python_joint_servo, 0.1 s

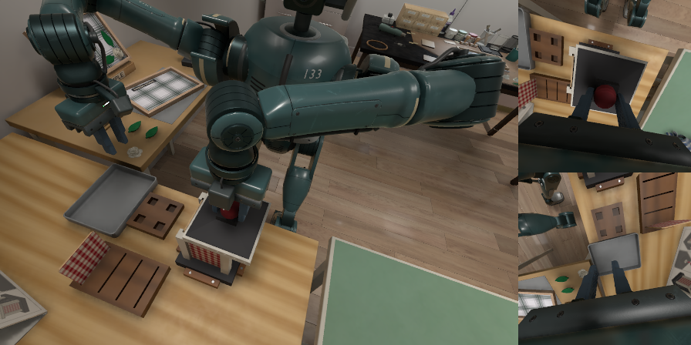R joints 140 58 -125 110 -65 91 -45, 402 -290 227, 0 0 -100, 100 -1 0, 26. L joints 124 8 -111 79 -54 84 -119, 466 -4 234, 0 -1 -100, 1 100 -1, 39. Torso joints 288. Base. Camera 665 71 610, -62 -11 -78, -30 95 11
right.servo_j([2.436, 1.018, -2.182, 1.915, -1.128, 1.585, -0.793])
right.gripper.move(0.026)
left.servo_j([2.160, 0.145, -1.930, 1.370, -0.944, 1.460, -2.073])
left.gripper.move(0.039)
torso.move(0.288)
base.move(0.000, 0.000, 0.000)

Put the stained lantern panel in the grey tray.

right.servo_j([2.406, 0.931, -2.160, 1.929, -1.096, 1.529, -0.715])
left.servo_j([2.188, 0.278, -1.963, 1.477, -0.958, 1.454, -2.113])
left.gripper.move(0.029)
